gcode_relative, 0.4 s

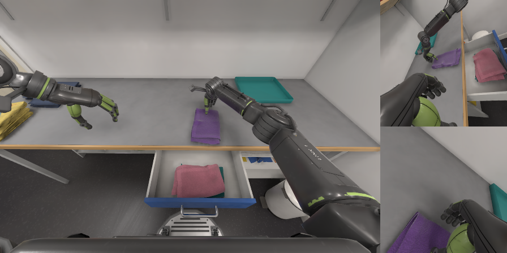R 693 -100 842, -10 2 -99, 99 -11 -10, 57, tips 15 11 124, 21 83 125, 4 83 125, -12 83 122, -27 85 109. L 391 295 1046, 1 -1 -100, -47 88 -1, 63, tips 15 -8 125, 21 -85 125, 4 -85 125, -13 -86 122, -28 -88 109. Base. Head 0 49. Camera 101 2 1352, 66 0 -75, 0 -100 0

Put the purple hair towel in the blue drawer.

T1 G91 G1 X0.6 Y-0.2 Z-19.3 A0.0 B0.0 C0.0 S57.1
T2 G91 G1 X0.0 Y0.0 Z0.0 A0.0 B0.0 C0.0 S62.9
